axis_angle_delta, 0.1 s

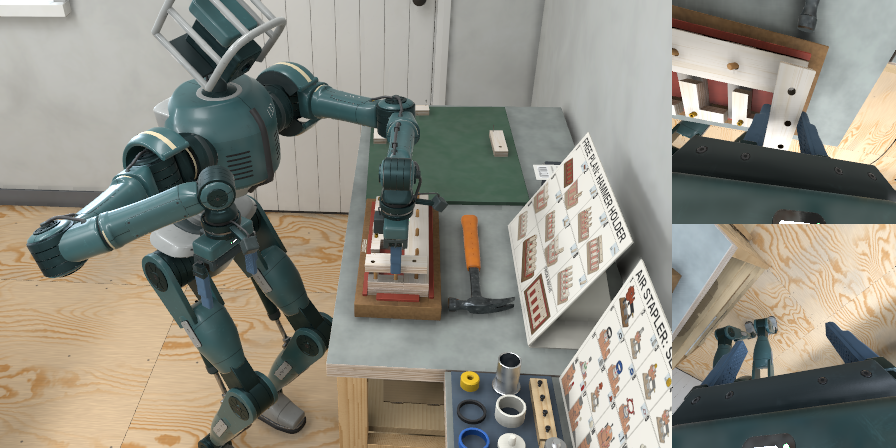R 344 -338 1042, 0 0 -100, 0 -100 0, 110. L 519 -35 976, 0 1 -100, 49 -87 -1, 37. Base. Camera 1142 -1074 1899, -49 66 -56, 81 58 -3

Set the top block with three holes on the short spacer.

right position: 0.0 0.0 0.0
left position: 0.1 0.1 0.0; rotation: -0.38 0.60 0.71 0.7; gripper: 2.8
base: 0.0 0.0 0.0
